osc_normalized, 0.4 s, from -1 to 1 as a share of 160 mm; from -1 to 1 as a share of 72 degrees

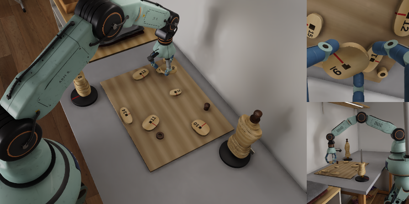R 631 72 102, 2 0 -100, 40 92 1, 56, tips 0 -38 147, 27 16 145, -33 20 147. Base. Camera 3 -503 961, 43 43 -80, 73 -68 2

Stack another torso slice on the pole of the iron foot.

[-0.390, 0.236, 0.360, -0.004, -0.001, -0.156, 0.42, 0.000, 0.000, 0.000, 0.000, 0.000, 0.000, 0.000, 0.000, 0.000, 0.000, 0.000, 0.000]
